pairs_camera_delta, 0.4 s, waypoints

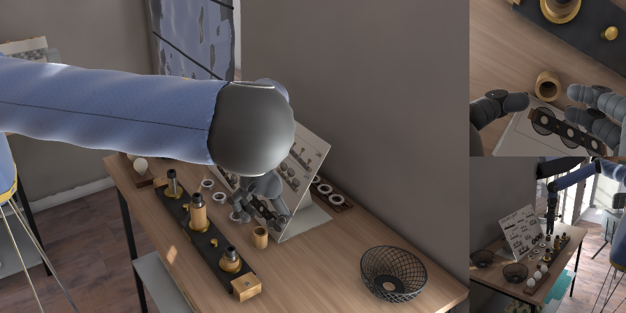R 66 172 1184, 2 83 56, -83 -30 47, 43, tips 0 -34 158, 15 33 160, -15 32 160. Base. Camera 877, -2 -83 -55

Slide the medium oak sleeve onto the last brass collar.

position x=+1 y=+39 z=+24 rotation rx=+0.1 ry=+0.0 rz=+0.0 grip=+1 thumb thumb_x=+0 thumb_y=+0 thumb_z=+0 index index_x=+0 index_y=+0 index_z=+0 middle middle_x=+0 middle_y=-1 middle_z=+0 | base forward=+0 left=+0 turn_left=+0.0
